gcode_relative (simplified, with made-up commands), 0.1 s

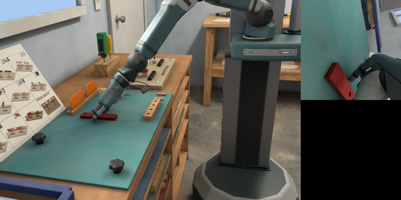R 542 -582 823, -10 -57 -81, 98 -17 0, 32, tips 15 14 124, 15 79 126, 7 44 74. Base. Camera 1424 -148 1284, -89 -24 -39, -25 97 -3

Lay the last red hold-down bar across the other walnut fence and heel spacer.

G91 G1 X0.0 Y0.0 Z0.0 A0.0 B0.0 C0.0 S31.7
M100 (thumb) -0.4 2.5 0.0
M100 (index) -0.2 -2.2 -1.0
